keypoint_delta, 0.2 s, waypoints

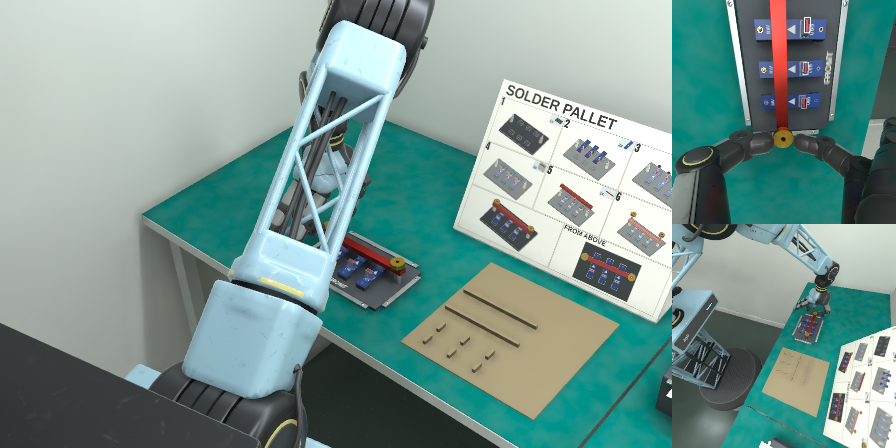R -76 969 1268, -5 100 -5, -74 -7 -67, 23, tips 0 -24 158, 30 124 157, 0 22 160, -30 125 157. Camera 1022, -4 61 79, 100 6 0

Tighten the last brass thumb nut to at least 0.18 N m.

R497500501492501511521500481t500500500i500500500m500500500r500500500
